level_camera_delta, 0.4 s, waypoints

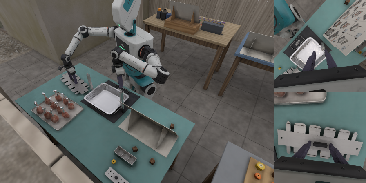R -628 1052 1223, 0 100 0, -71 0 71, 80. L -127 792 881, 0 100 0, 30 0 -95, 38. Base. Camera 1091, 0 70 71, 100 1 0

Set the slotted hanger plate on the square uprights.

R500508500500500500500 L500500500 B500500500
